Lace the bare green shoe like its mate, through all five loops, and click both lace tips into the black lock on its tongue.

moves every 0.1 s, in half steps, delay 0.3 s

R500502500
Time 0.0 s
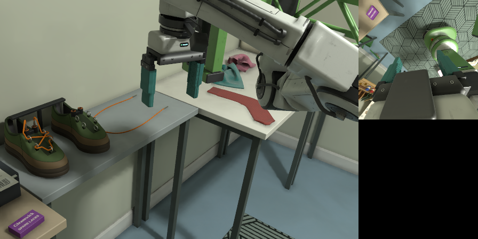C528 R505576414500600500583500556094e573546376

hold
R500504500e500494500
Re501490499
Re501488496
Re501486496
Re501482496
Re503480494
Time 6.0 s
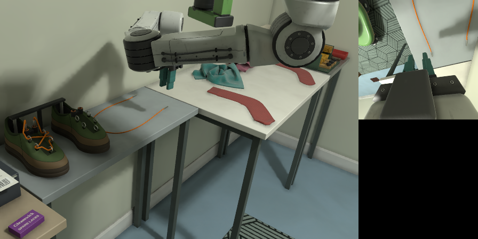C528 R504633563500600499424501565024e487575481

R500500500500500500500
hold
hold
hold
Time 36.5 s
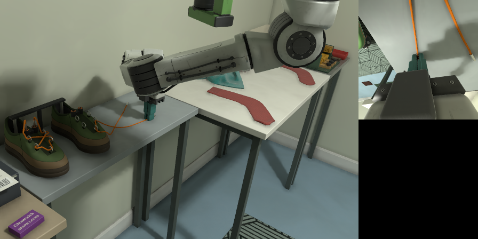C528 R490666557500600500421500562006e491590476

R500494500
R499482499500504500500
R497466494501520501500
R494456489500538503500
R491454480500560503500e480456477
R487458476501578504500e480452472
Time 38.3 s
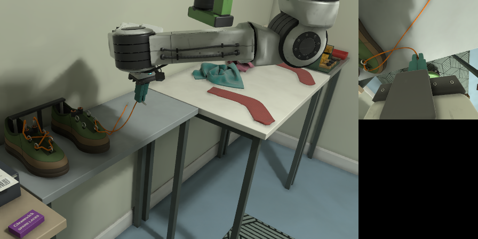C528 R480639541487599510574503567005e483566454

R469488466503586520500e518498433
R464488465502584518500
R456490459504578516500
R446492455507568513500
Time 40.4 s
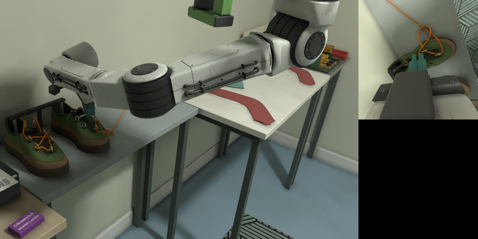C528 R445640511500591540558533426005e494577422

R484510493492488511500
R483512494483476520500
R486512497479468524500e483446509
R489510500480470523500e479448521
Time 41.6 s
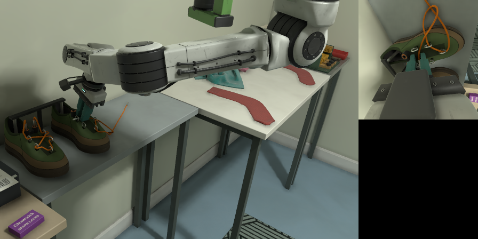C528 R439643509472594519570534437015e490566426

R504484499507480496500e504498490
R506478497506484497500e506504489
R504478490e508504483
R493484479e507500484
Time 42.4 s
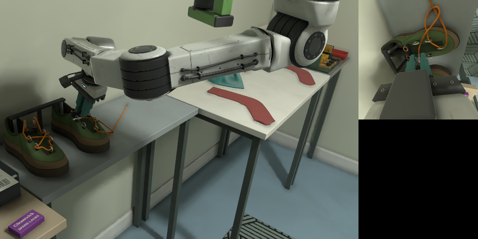C528 R439638506472594520577534446015e492568423

R489526497
R493530504
R494524506
R496514504
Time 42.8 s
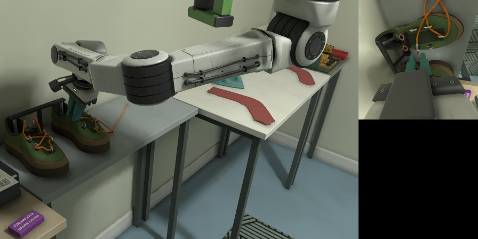C528 R434640501472594520577534446015e493569420

hold
R500502500
hold
R500502500500500500485
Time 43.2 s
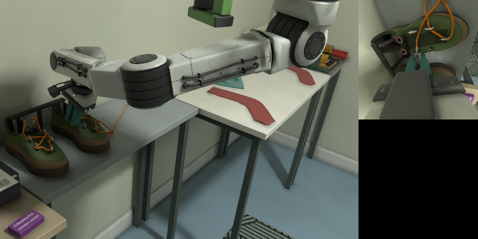C528 R433643502472594520577534446015e493572422

hold
hold
hold
hold
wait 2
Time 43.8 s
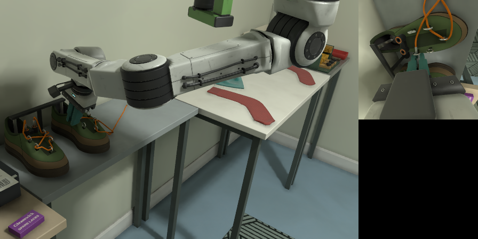C528 R434644501473594520577533446007e493572422

R492498497
R486496489501498501500
R479490470500492500500
R481488453500484494500e504484484
R486480438501464482500e506474480
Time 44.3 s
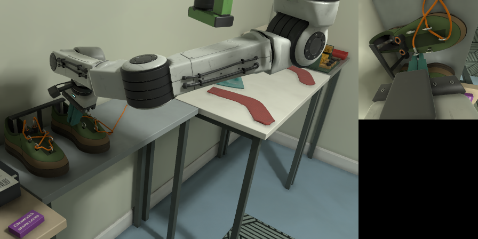C528 R433644501474594520577533446006e493572422

R491474427501444473500
R502470426498428470500
R515470431497420469500
R528472438496416473500e503470486
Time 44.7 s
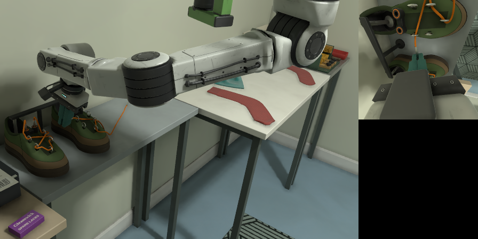C528 R429640490478596515589526462005e494570419

R535478448496414476500e506472483
R538496464496420482500e506482486
R538516481496426487500
R540544508496434493500
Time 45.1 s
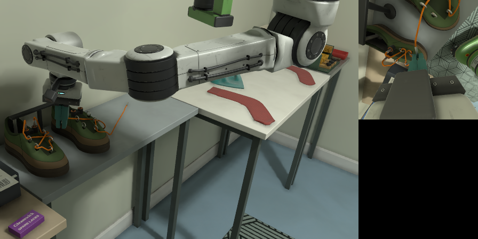C528 R433633476492600505598507519005e495565416

R540568522499440496500
R538584527500452497500
R538590518500462500500e507542504
R535592507500478500500e511542500
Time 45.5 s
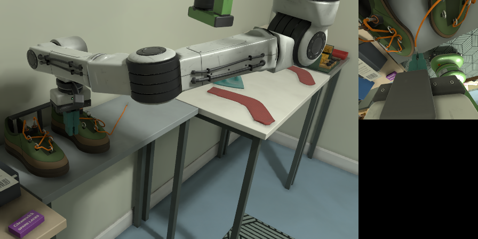C528 R441639474500600500576500566005e496565414

R531586494500490500500e517538491
R524566487
R521542487
R516522490
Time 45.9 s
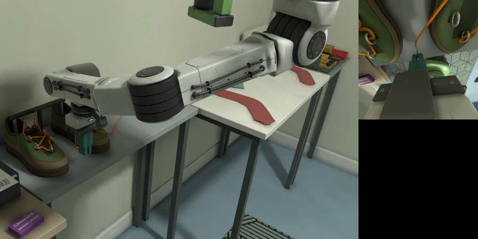C528 R449657477501600500558500581005e498575415

R510512493500500500513
hold
hold
hold
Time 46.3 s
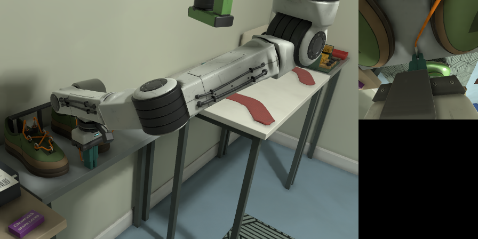C528 R453665475500600500558500582005e501581413

hold
R500502500
hold
R497502503
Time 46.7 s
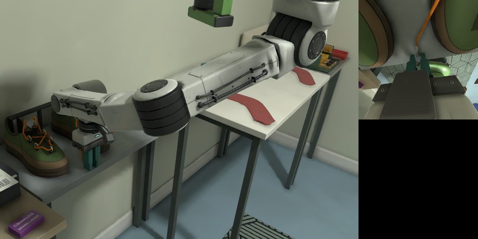C528 R453665474500600500557500582018e501581413

R492500506
R483500511
R477500517
R475500520
R473498519
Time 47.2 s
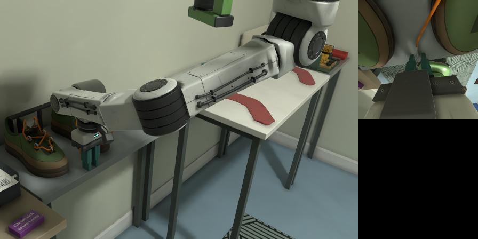C528 R452665475500600500557500582018e501581413

R480500514
R487502510
hold
hold
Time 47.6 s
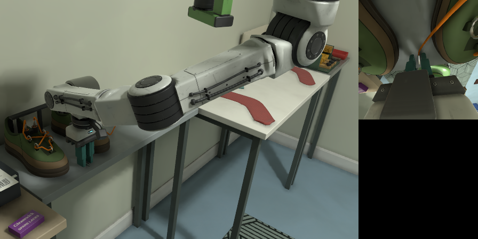C528 R447665478500600500557500582018e498582419

hold
hold
hold
hold
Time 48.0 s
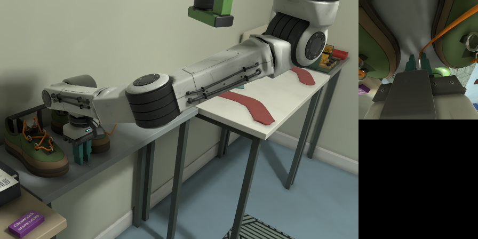C528 R445665480500600500557500582018e497582420

hold
R500500500
hold
hold
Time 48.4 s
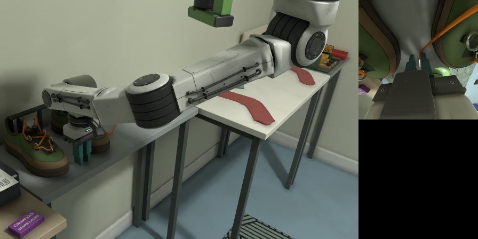C528 R445665480500600500557500582018e497582420

hold
hold
hold
hold
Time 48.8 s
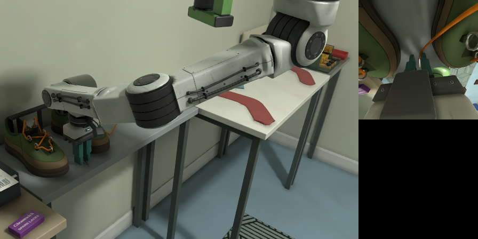C528 R445665480500600500557500582018e497582420

hold
hold
R499504501500510500500
R499506504500520500500
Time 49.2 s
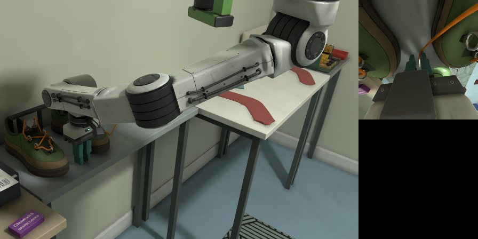C528 R445665480500600500557500582018e497582420

R499506507500526500500
R499506507500526500482e494490506
R499504504500516500500
hold
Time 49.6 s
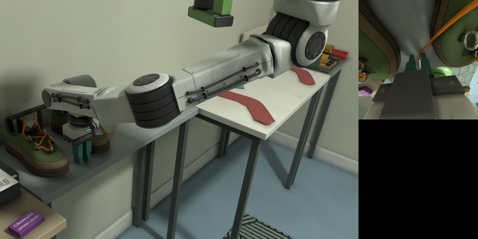C528 R445665480500600500563500578018e497582421

hold
hold
hold
hold
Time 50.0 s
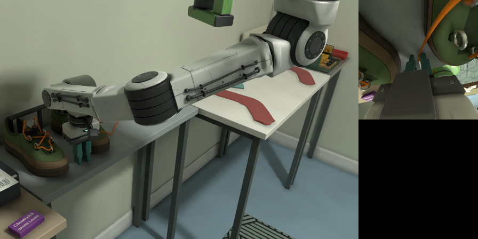C528 R445665481500600500572500569016e496581422

hold
R500500500
R500490500
R500472500
R500444500
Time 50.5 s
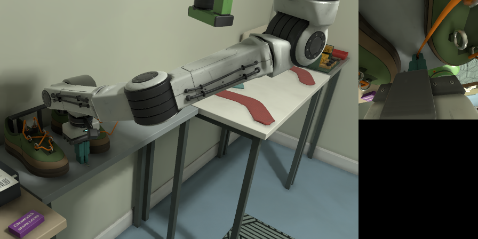C528 R445665481500600500572500570005e496581422

R499422496501502501500
R494410480504502504500e504446465
R491410463506504506500e514444452
R486408446510506507500e529446436
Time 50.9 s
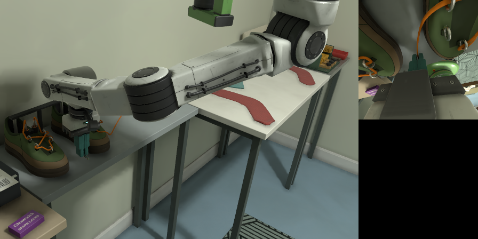C528 R445657481500600500572500569005e496578420

R480412435513506510500
R476418442517500514500
R476430465518492518500
R470448507523476525500
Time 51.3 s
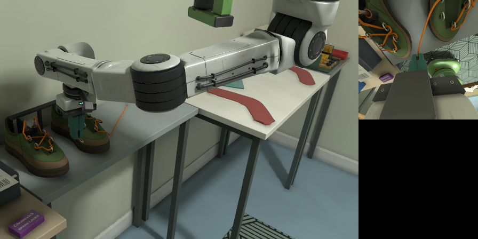C528 R442637472495600506574500567005e499567410

R465468550527458532500e515506484
R465482578528448539500e501512501
R469488588527446544500e492512511
R478494585523446548500e482524527
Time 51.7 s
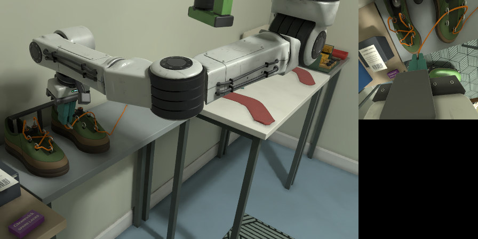C528 R436623469478596519566500575005e507564399

R485498578519448552500
R489500568514454556500e472548551
R495502557512460559500e473556558
R500502551507462561500
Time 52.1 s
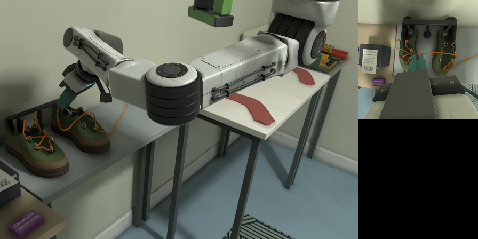C528 R431621486441579519532501595005e506568402

R503506551502462564500
R506510554497460565500
R510514549496466558500e477564615
R510522541493474547500e482544600
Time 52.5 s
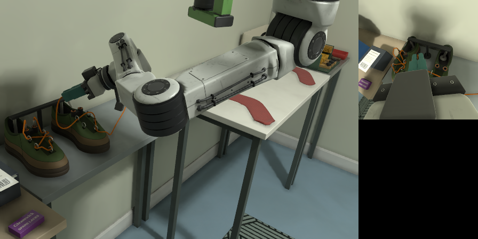C528 R429620498411545502503500600005e501581413

R506528531493484533500
R503534523496494521500
R501528513497498511500
R501520507497500506500
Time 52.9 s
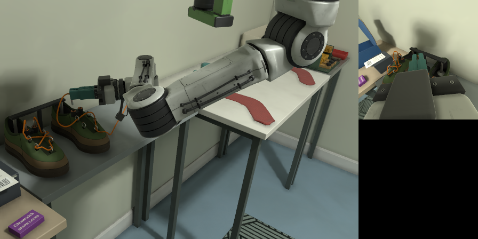C528 R431624508402509481481500598005e497596435

R501512504
hold
R500504500500500500500
hold
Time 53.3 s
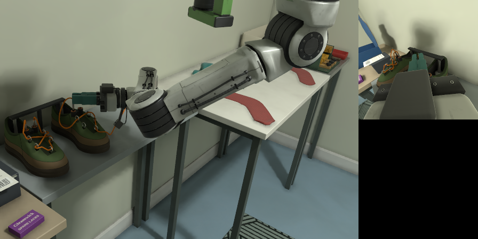C528 R431628511402500480480500598005e497600443

hold
hold
R500506500
R500512500
R500518500
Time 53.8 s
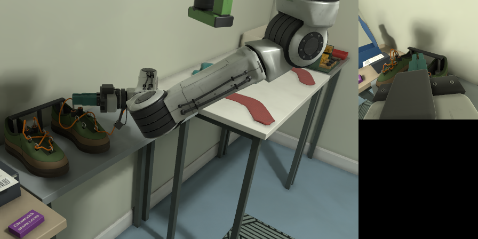C528 R431629511402500480480500598005e497601443

R500520500
R499520499
R499522499500500497500
R500524500
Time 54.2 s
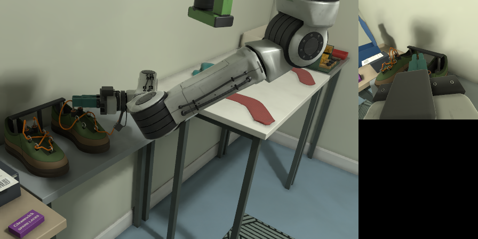C528 R431631511402500480480500598005e498602443

R500520500
R500520500500500494500
hold
R503518500
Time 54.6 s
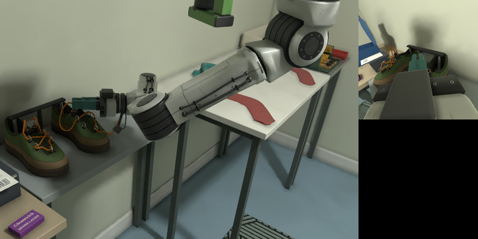C528 R431632511402499480480500598005e499603444

hold
hold
hold
hold
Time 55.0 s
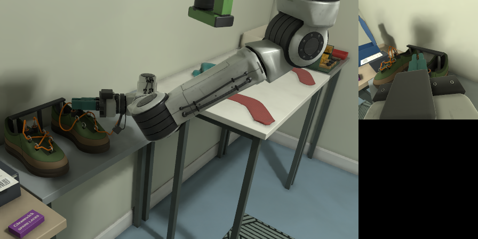C528 R431633511402499480480500598005e499603444

hold
R503512500501500496500
R503506500500500497500
R503502500e494490497
R503498500e493488499
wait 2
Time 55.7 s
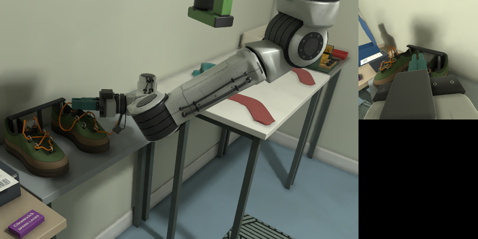C528 R431633511402499480480500598005e499603444

R503500500500500500515
hold
R503502500
hold
R510500501
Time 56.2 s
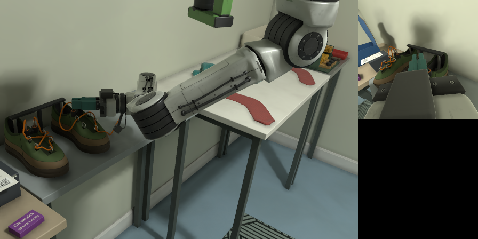C528 R431633511402500480480500598005e498602444

R518498501501500499500
R527494501503504492500
R530490496504512479500
R518482482504522456500
